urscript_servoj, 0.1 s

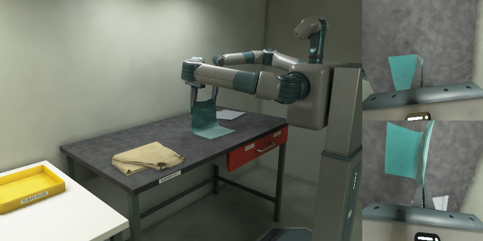R joints 104 18 -100 81 -84 83 -28, 714 -60 1049, 16 0 -99, 99 0 16, 3. L joints 100 27 -94 85 91 -87 -33, 715 143 1049, 15 0 -99, 99 0 15, 3. Torso joints 708. Base. Camera -485 1417 1432, 69 -67 -27, -70 -71 -2
servoj([1.8126, 0.3102, -1.7397, 1.4052, -1.4741, 1.4432, -0.4881]) # right
rq_move(249) # right
servoj([1.7496, 0.4786, -1.6329, 1.4803, 1.5924, -1.5182, -0.5690]) # left
rq_move(249) # left
set_torso([0.708])
set_base([0.000, 0.000, 0.0000])

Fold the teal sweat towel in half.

servoj([1.7774, 0.2887, -1.7523, 1.3412, -1.5063, 1.4111, -0.5267]) # right
rq_move(254) # right
servoj([1.7152, 0.4582, -1.6417, 1.4215, 1.5566, -1.4836, -0.6053]) # left
rq_move(255) # left
